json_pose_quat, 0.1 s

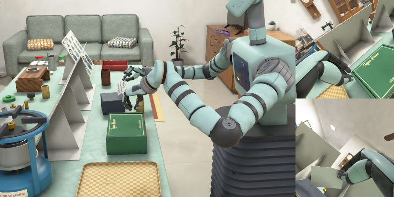R 587 -354 937, 79 34 -50, 46 20 86, 0, tips 12 34 103, 14 42 105, 5 38 53. L 559 136 986, 4 -32 -95, -98 19 -10, 4, tips 13 -31 105, 18 -48 105, 3 -48 105. Base. Camera 591 1326 1468, -7 -93 -35, -100 7 0
{"right": {"position": [0.587, -0.354, 0.937], "rotation": [0.274, 0.479, 0.723, 0.416], "gripper": 0.000, "thumb": [0.012, 0.034, 0.103], "index": [0.014, 0.042, 0.105], "middle": [0.005, 0.038, 0.053]}, "left": {"position": [0.559, 0.136, 0.986], "rotation": [0.089, 0.623, -0.765, 0.139], "gripper": 0.004, "thumb": [0.013, -0.031, 0.105], "index": [0.018, -0.048, 0.105], "middle": [0.003, -0.048, 0.105]}, "base": [0.000, 0.000, 0.000]}

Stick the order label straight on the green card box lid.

{"right": {"position": [0.583, -0.355, 0.959], "rotation": [0.274, 0.479, 0.723, 0.417], "thumb": [0.016, 0.044, 0.100], "index": [0.015, 0.035, 0.102]}, "left": {"position": [0.558, 0.135, 0.987], "index": [0.017, -0.048, 0.105], "middle": [0.003, -0.047, 0.105]}}
